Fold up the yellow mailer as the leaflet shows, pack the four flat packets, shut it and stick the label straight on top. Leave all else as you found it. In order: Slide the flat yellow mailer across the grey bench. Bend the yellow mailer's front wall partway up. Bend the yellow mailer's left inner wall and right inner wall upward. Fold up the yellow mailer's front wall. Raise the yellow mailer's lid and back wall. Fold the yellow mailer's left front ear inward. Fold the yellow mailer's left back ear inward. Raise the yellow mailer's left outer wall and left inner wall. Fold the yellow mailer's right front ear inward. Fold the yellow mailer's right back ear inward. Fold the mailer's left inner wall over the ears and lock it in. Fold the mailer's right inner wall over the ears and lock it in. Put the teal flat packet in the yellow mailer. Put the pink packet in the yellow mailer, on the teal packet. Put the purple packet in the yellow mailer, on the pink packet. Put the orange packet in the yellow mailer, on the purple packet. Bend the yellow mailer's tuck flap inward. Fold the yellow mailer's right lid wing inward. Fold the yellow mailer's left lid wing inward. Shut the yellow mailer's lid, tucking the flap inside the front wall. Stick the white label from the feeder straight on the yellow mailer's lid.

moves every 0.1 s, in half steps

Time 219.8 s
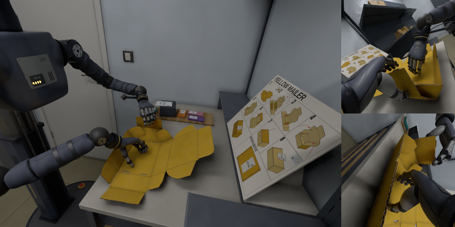C528 R462639393549586486535496594075t514502624i521592625m504592625r488592622l472594607e369609330 L466615429517585450474553581085t515504624i521403626m504404625r488403622l473406607e393590522

Ri501500500 L502506503496496501500t502496501
Ri500500501 L507518540481486494500
Ri500499500 L511530566473476490500
L513538585472474489500t501500500l499498499
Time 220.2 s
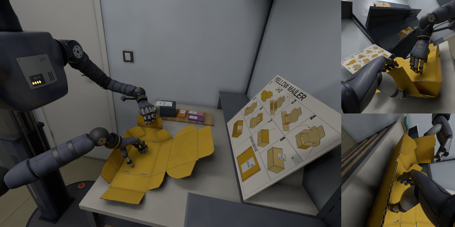C528 R461639393549586486534496594075t514502624i521592626m504592625r488592622l472594607e369609330 L467617435525579443469562572082t516500625i521403626m504404625r488403622l473405607e384593522

L509536593477478489500l499497499
L506530592483482490500t500502500
L502524588487486492500t499502500
L501516562492492496500t499502499
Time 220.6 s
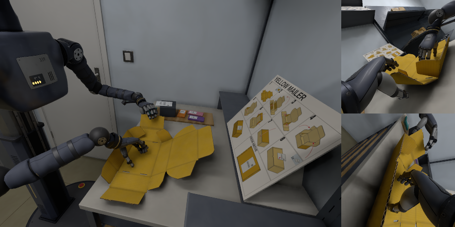C528 R461639393549586485534496594075t514502624i521592625m504592625r488592622l472594607e369609330 L468623454538568437465573558084t516502625i521403626m504404625r488403622l472402606e369600516

hold
L504504505500498500500
L503504500
hold
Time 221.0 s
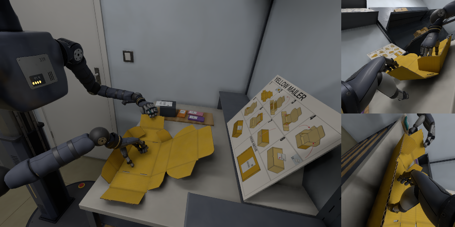C528 R461639393549586485534496594075t514502624i521592625m504592625r488592622l472594607e369609330 L468623458539567437465574557085t515503624i521403626m504404625r488403622l472402606e367600516

hold
R502508489507500512500i501499501 L509474506514500509500t500498500i500501500m500502500l500501501e517458550
R503496483509500523500 L514444512529500519500t500494501i500502500m500501500r500505500l500504502e537412594
R504476482512500526500 L514430512535500521500t500483501i500507501m500504500e558376609
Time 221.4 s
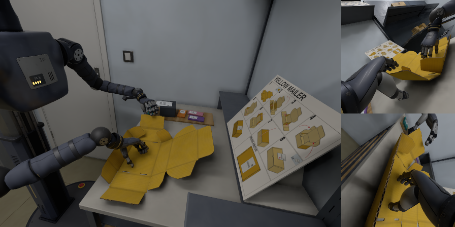C528 R461639392544589487535496594072t516505625i521592626m504592625r488592622l472594607e372607328 L469620459536573442462568562083t515502624i521404626m504404625r488403622l472403606e371591526

R501456484513500528500 L508432504537502523500t500494500i500504500m500505500e573358596
R499424486513504528500t496498500i499501499 L498448484535506521500i500503500m500505500r500504500l500504502
R498406484512510526500t493498500 L490468463534510520500t500500499i500505499m500505500r500504500l500504502
R500414483512518523500t493498500 L487482442531516519500i500503500m500505500r500504500l500504501e573480488
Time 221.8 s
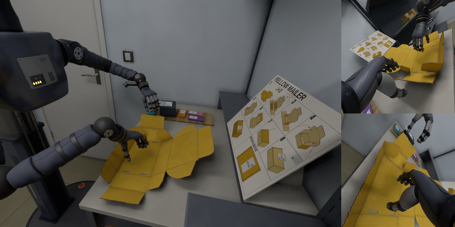C528 R461627389526596494537496593074t520503625i521591626m504592625r488592622l472594607e381602325 L469608458521591464455542579069t515494624i521409626m504410625r488409622l472408608e388565540

R497434480511524519500 L489486424529520516500i500504500m500505500r500504500l501504501
R486462468512538513500 L493492406524522512500t500495500m500501500r500504500l500502500
R476482451514556509500 L498496392520522510500t500489500i500506500m500502500
R471492430515574504500e424532494 L500504378514522512500t500498500i500499500m500501500
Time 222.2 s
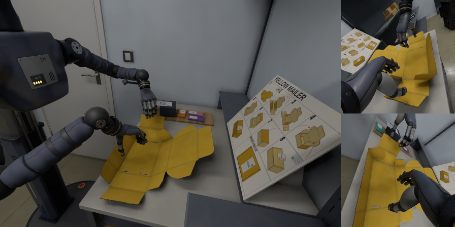C528 R458615382512599500564492576075t515502625i521592625m504592625r488592622l472594607e378603324 L467607438505598483466518592057t515487624i521415626m504414625r488415622l473416611e406575527

R470492413514586499500e411536504 L501512373509522516500t500504500i500501500
R471490403512590496500 L500520381506520518500
R475490402510584493500 L498526400504520519500
R482492421505562494500 L497540432500520520500
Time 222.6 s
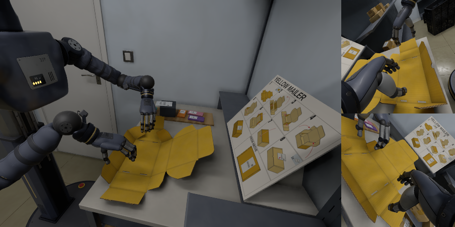C528 R452613364515599502595485529075t515502625i521592625m504592625r488592622l472594607e359609325 L466610415491599489478509597060t515490624i521416626m504415625r488415622l473417611e423584504

R487496448503538498500 L500554460497518520500
R494498475500520500500 L502580476497516522500
L503598483497514522500
L501596492498510514500
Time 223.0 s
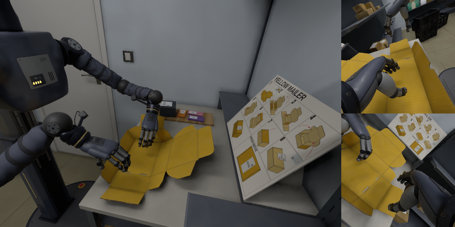C528 R450612354517599501599483503075t515502625i521592625m504592625r488592622l472594607e355611326 L466627406471595490491508599060t515491624i521416626m504415625r488415622l473417611e425588491

L500580497499504506500
L499560498
L500542500500500500500
L500524503
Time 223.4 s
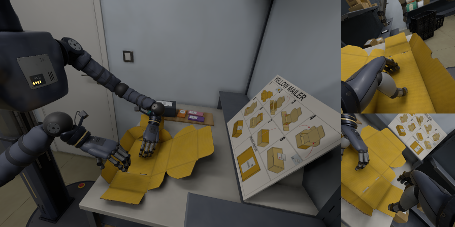C528 R450612354517599500598483503075t515502625i521592625m504592625r488592622l472594607e356611326 L466639406468594490493508599061t517491624i521416626m504415625r488415622l473417611e424591487

Lt497499501
Lr499500500
Lt496499501
hold
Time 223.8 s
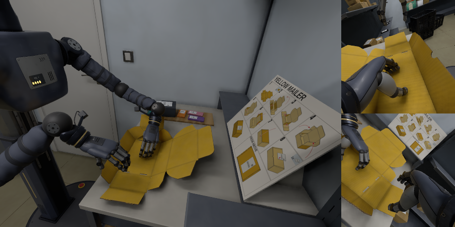C528 R450612354517599500598483503075t515502625i521592625m504592625r488592622l472594607e355611326 L466639406469595491493507600060t518491625i521416626m504415625r488415622l473417611e425591486

Lt495500500
Lt494500500
hold
R506502501
R508502501 Lt493500500
R507502500
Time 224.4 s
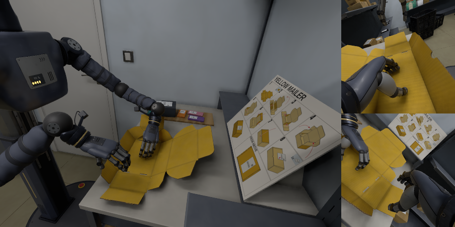C528 R450612354517599500598483503075t515502625i521592625m504592625r488592622l472594607e356611326 L466639406469595491493507600060t517491625i521416626m504415625r488415622l473417611e425591486

hold
Lt492499500
hold
R500504503502500499500t500501500i500498500m500499500r500497500l500497501 Lr499501500
R488508511500500497500t500510500i500493500m500497500 Lt492499499
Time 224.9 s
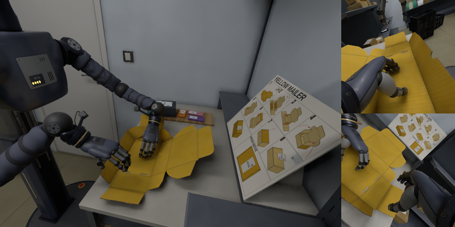C528 R450612354517598501598482503075t515502625i521592625m504591625r488592622l472593608e355611326 L466639405469595491493507600060t517491625i521416626m504415625r487415622l473417611e425591486

R477512517499502496500t500504499m500495500r500495500l500494502 Lt491499499
R468514524501502494500t500503499i500495500m500495500r500495500
R465518526501502494500t500504500i500494500m500495500r500495500l500493501
R465520526500504493500t500505500m500495500r500495500 Lt491499500
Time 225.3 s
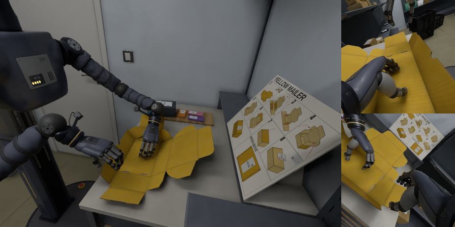C528 R443615359522598501598478502062t515508624i521584625m504586625r488585622l472586610e346612329 L466639405469595491493507599061t516491624i521416626m504415625r487415621l473416611e425591487

R466524525t500506500i500495500m500495500r500495500
R472528523499502496500t500504500i500496500m500495500r500495500l500497499 Lt490499500
R483536517t500504500i500496500m500495500r500495500l500497500 Lr500501500
R494548509i500499500m500499500l500497500
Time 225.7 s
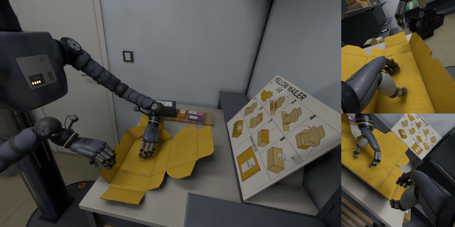C528 R437619364525597500597475500051t515514624i521578625m504580625r488580622l472581609e334613333 L466639405469595491493507599060t516491624i521416626m504415625r487415621l473416611e425591486

R508566504500500500500t500512499i500494500m500497500 L500524503t490499499
R520588500t500502500i500499500m500499500
R529580496t500509499i500494500m500496500 Lr501501501
R539538489t500496500i500502500m500499500
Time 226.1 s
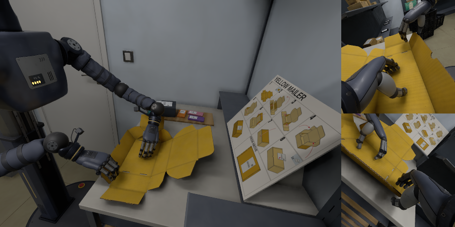C528 R439636364526597500597474500040t515521624i521574625m504577625r488577622l472580609e331613334 L466639405469595491493507599061t516491624i521416626m504415625r487415621l473416611e425591486

R549496486
R558474487t500494501m500501500 Lt489498500
R559466499
R560468518500500503500
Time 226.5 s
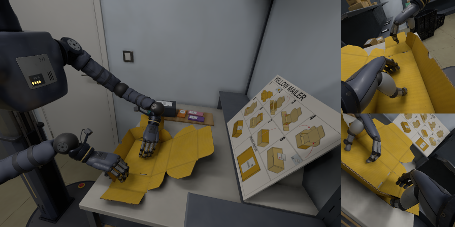C528 R448633362526597500597474500046t515516624i521576625m504576625r488577622l472580609e342614334 L466639405469595491492507599061t516491624i521416626m504415625r488415622l473416611e425591487

R555474541501500504500 Lt488497499
R549480566501500504500t500502500e577500520 Lt492499499l499496499
R532490578t500502500e569492499 Lt497495500i500502500m500501500l499497499
R510504572t501502500e537494503 Lt499490500i500505500m500503500
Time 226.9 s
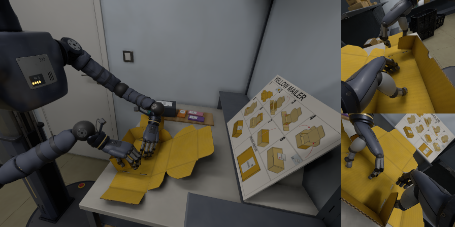C528 R459628375523597500597477500046t514516625i521576625m504577625r488577622l472580609e358614338 L466639405469595491493507599060t517491624i521416626m504415625r488415622l473414610e425591487

R489514563500500497500t501502500e508498504 Lt499492500i500504500r499500500l500499499
R474520556500500493500e486504505 Lt498494500i500501500m500501500
R478518538500500493500t502501500e480506507 Lt497496500i500498500
R495508511 Lt497497500m500499500
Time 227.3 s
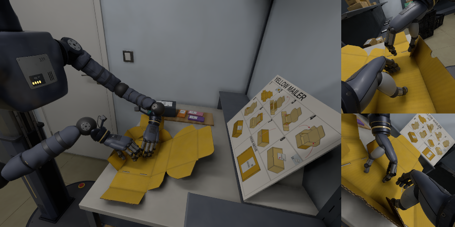C528 R455631386527596499596473500044t514518625i521576625m504577625r488577622l472580609e357614339 L466639406469595491493507600056t518490624i521420626m504418625r489414622l473417611e425591486

R516494478 Lt497498500i500498500
R531482448 Lt497499500m500499500
R528482430 Li500499500
R508492422t500499500
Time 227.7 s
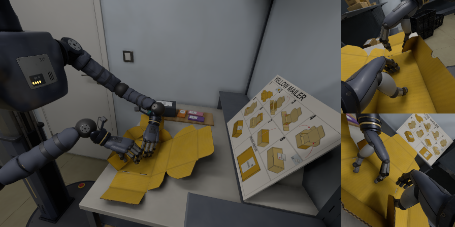C528 R459628379528596500596472500044t516518625i521576625m504577625r488577622l472580609e359612333 L466639406469595491494507600058t518490624i521417626m504417625r488415622l473417611e425591486

R494504418500500503500t499499500 Lt497499500i500499500
R495512409500500510500
R517512401501498524500e523462426
R547510396499496543500
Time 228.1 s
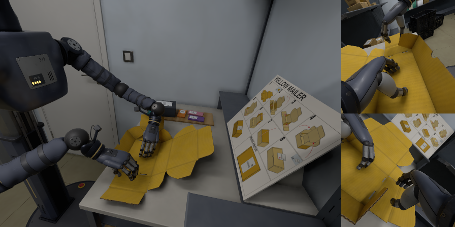C528 R458629358519598500598481501045t515517625i521576625m504577625r488577622l472580609e358607319 L466639406469595491493508600059t518491624i521417626m504417625r488415622l473417611e425591486

R577506409500496550500
R600502447501496542500
R602504477500498530500
R585514490498500521500
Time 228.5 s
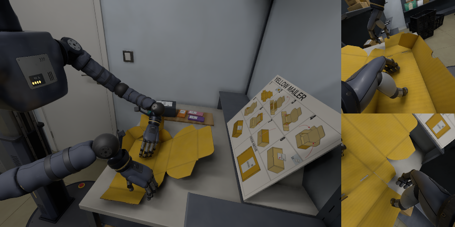C528 R476630344488599500599512503045t515517625i521576625m504577625r488577622l472580609e384596317 L466639405469595491493508599060t518491624i521417626m504417625r488416621l473417611e425591486

R558526507498500511500
R532540536
R511540552500500500500
R498520541 Lm500499500
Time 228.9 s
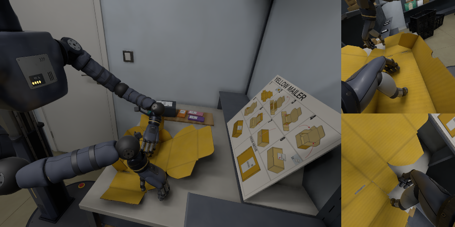C528 R484636349482598500598518504045t515517625i521576625m504577625r488577622l472580609e393594325 L466639405469595491494508600060t518491624i521417626m504417625r488415621l473417611e425591486

R488492524
R473466510
R465454510
R471452524i501500500
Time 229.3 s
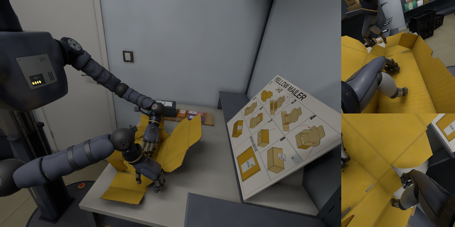C528 R479632353483599500599517503045t515517625i521577625m504577625r488577622l472580609e390596324 L466639405469595491494508600060t518491624i521417626m504416625r488415621l473417611e425591486

R479460543500500500500
R489470565499500496500
R498484578500500493500
R509500583501498492500
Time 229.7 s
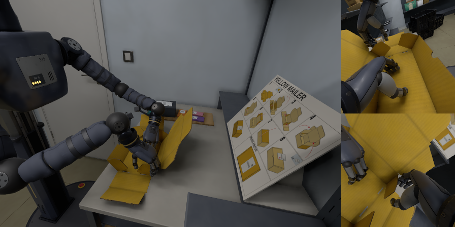C528 R475624366487599500599513503045t515517625i521577625m504577625r488577622l472580609e391597328 L466639405469595491493508599060t518491624i521417626m504416625r488416621l473417611e425591486

R522518573501498492500i501499501
R530532555500500493500
R533540538499500496500
R532540524500500497500
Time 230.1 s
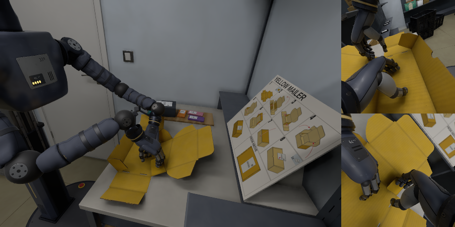C528 R480629379492600499600508503044t515517625i522575626m504577625r488577622l472580609e393598337 L466639406469595491493508599060t518491624i521417626m504416625r488415621l473417611e425591486

R525532511500500497500i500501500
R515518504
Ri500503499
hold
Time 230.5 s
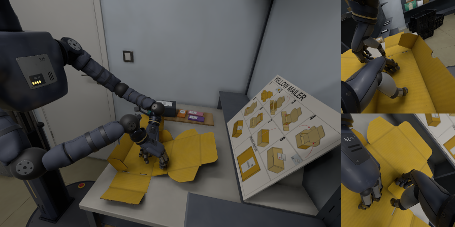C528 R483633381493600500600507503044t515517625i521575626m504577625r488577622l472580609e394598339 L466639405469595491494508599060t518491624i521417626m504416625r488415621l473417611e425591486

R502502499i499503500
R498496497
R486482491
R476470481e488500469
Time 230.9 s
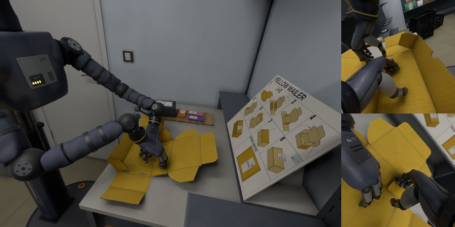C528 R481631380493600500600507503046t515517625i521578626m504577625r488577622l472580609e393599338 L466639406469595491494508599060t518491624i521417626m504416625r488415621l473417611e425591486

R471464467e489494451
R474468452i500499500e484492445
R479480438
R486494431
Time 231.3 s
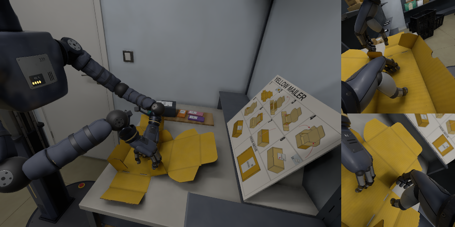C528 R475624370494600499600506503045t515517625i520578626m504577625r488577622l472580609e390598327 L466639405469595491494508599060t518491624i521417626m504416625r488415621l473417611e425591486

R494504428
R493506436502490499500t500503500i500498500r500498500l500498500
R483502453501472494500t501508499i500496500m500498500
R476494471501454492500t500501500i501498500m500499500r500496500l500496500
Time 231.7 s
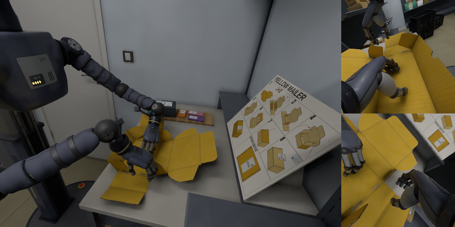C528 R472624357496600499599505513041t515520624i520576626m504576625r488576622l472578609e383597317 L466639405469595491494508599060t518491624i521417626m504416625r488415621l473417611e425591486

R473488487502438493500t500509498i500495499m500497499
R479486498501430494500t500501500i500497500m500498500l500499500
R494484509498428494500i500497500m500496500r500497500l500497500
R504482519495428494500t500499501i500497500m500496501r500496500l500496500
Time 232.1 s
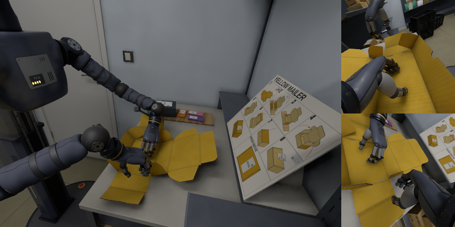C528 R467621355501600498585500553033t515525624i521572625m504574625r488573622l472576609e380591307 L466639405469595491493508599060t518491624i521417626m504416625r488415621l473417611e425591486

R509482526491424492500t500499500i500499500m500501500
R510482530489424488500t500509498i500495499m500499499r500497500l500497500
R509484533492428486500t500501500i500498500m500497500
R508486531494436485500t500503500i500498500m500498500
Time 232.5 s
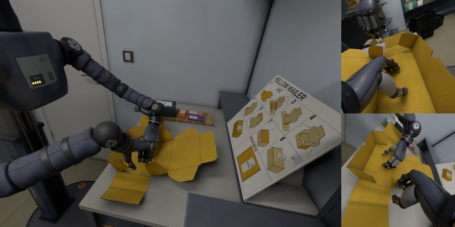C528 R469616362513599495538500593026t515528623i521567625m504571625r488568622l472571609e388585307 L466639405469595491494508599060t518491624i521417626m504416625r488415621l473417611e425591486

R509490526498448487500t501510498i500494499m500497500
R506494515498464491500t500499500i501500500m499500500
R505498506t500507498i500496499m500497499
R503502500500496500500t499494502i500503501m500499501
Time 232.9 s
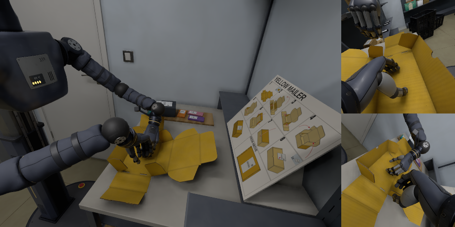C528 R470614366521598498511500599021t516531623i521565625m504569625r488568622l472570609e392584309 L466639405469595491494508599060t518491624i521417626m504416625r488415621l473417611e425591486

hold
Rm500500501
hold
hold
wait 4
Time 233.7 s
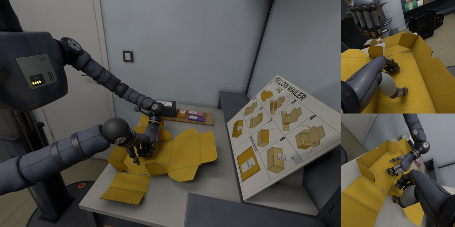C528 R470614366521598498511500599026t515527625i521567625m504568626r488568622l472570609e392584309 L466639405469595491493508599060t518491624i521417626m504416625r488415621l473417611e425591486

R521510505500496500500
R540518510500494500500
R544524512500494500500
R537528513500494500500
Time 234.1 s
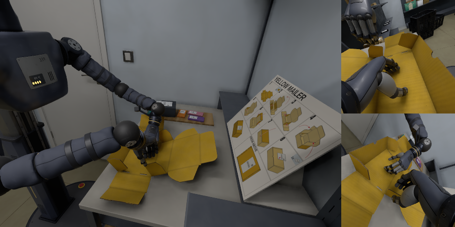C528 R477618368521598499507500600026t515527625i521567625m504568626r488568622l472570609e397583314 L466639406469595491493508599060t518491624i521417626m504416625r488415621l473417611e425591486

R522536506500496500500
R508546501
R503550498
R504542499
